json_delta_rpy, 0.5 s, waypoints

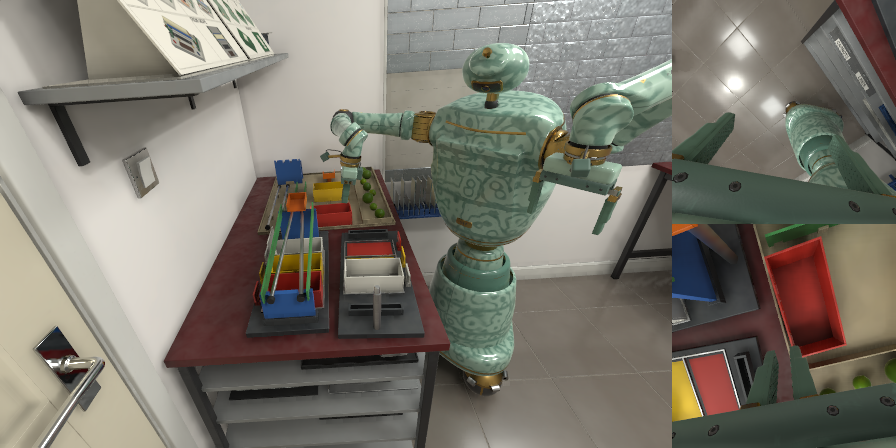R 472 -275 122, 14 -11 -98, -62 -78 -1, 15. L 384 331 249, 1 0 -100, 0 -100 0, 110. Base. Camera 1091 498 592, -52 -70 -50, -78 62 -6

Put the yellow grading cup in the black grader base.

{"right": {"position": {"x": -80.6, "y": -160.8, "z": 0.6}, "rotation": {"roll": 0.1, "pitch": 0.3, "yaw": 1.3}}, "left": {"position": {"x": -0.1, "y": 0.0, "z": 0.0}, "rotation": {"roll": 0.1, "pitch": 0.0, "yaw": 0.0}}, "base": {"forward": 0.0, "left": -0.1, "turn_left": 0.0}}
